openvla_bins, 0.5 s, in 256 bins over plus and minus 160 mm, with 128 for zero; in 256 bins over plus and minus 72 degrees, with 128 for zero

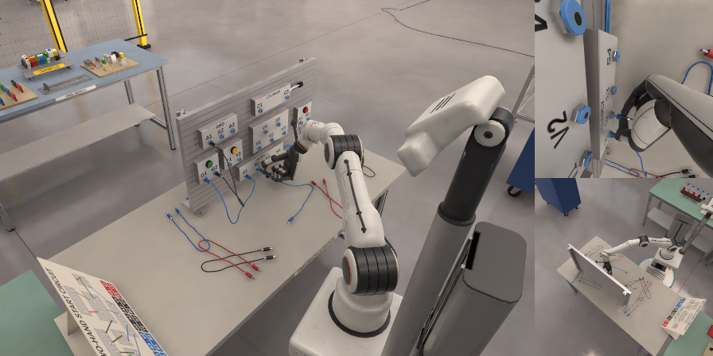R -24 -24 1654, -93 36 0, 24 61 75, 0, tips 24 53 155, 27 79 157, 9 64 89, -14 61 80, -31 59 73. Base. Camera 1093, 1 -78 -63

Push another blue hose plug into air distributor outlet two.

126 128 129 128 128 128 1 128 128 128 128 128 128 128 128 128 128 128 127 128 128 128 128 128 128
